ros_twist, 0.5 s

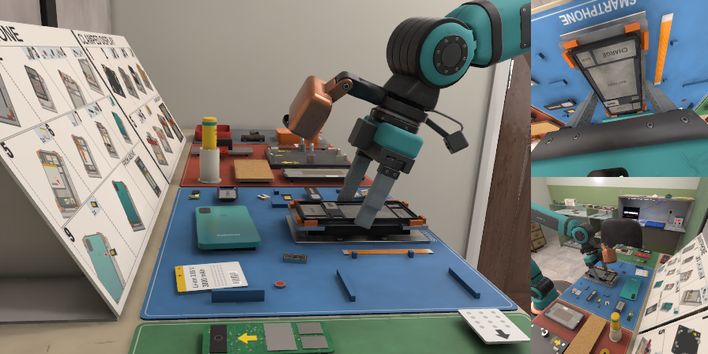R 571 83 36, 35 0 -94, -1 100 0, 82. Camera 751 679 240, -9 -96 -26, -100 8 3

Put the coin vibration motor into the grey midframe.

twist: {linear: {x: 0.062, y: 0.078, z: 0.072}, angular: {x: 0.00, y: 0.00, z: 0.13}}
gripper: {position: 0.042}
